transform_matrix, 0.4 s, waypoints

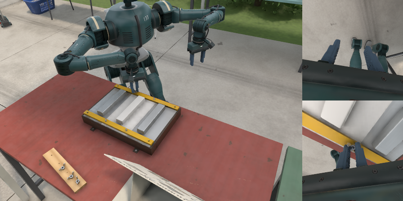R 361 -145 80, 0 0 -100, -25 -97 0, 13. L 386 235 144, 1 0 -100, -4 -100 0, 57. Base. Camera 1261 -474 842, -68 32 -66, 46 89 -5
right matrix: 0.967 -0.254 0.001 0.361 -0.254 -0.967 0.000 -0.145 0.001 0.000 -1.000 0.080; gripper: 0.013
left matrix: 0.999 -0.036 0.009 0.386 -0.036 -0.999 -0.002 0.235 0.009 0.002 -1.000 0.144; gripper: 0.057
base: 0.000 0.000 0.000

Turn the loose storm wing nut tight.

right matrix: 0.958 -0.286 0.001 0.361 -0.286 -0.958 0.000 -0.145 0.001 0.000 -1.000 0.080; gripper: 0.000
